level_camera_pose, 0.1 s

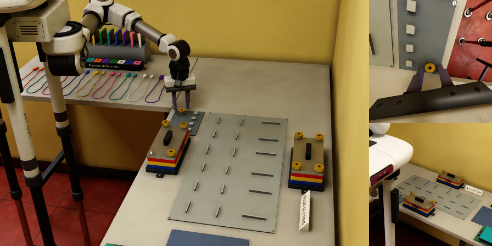R -47 897 1640, 0 100 0, -99 0 -16, 36. Base. Camera 929, -2 51 86, 100 4 0
R488724660500600500401500484036 B500500500

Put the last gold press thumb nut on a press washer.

R489727660
